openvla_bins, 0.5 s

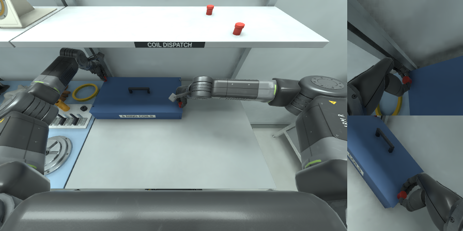R 40 -65 611, -2 54 84, -38 -78 49, 16, tips 16 31 124, 24 63 125, 6 62 124, -10 43 56, -22 42 51. L -439 -241 729, 6 53 85, 27 81 -52, 16, tips 15 -31 123, 23 -60 125, 6 -63 125, -10 -43 56, -22 -42 51. Base. Head 0 54. Camera 575, 0 -55 -83

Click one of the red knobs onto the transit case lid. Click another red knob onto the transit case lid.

127 130 130 128 128 128 3 127 127 129 128 128 128 128 128 128 128 128 128 128 128 128 128 130 130 128 128 128 2 129 127 128 128 130 127 128 128 128 128 128 128 128 128 128 128 128 128 128 128
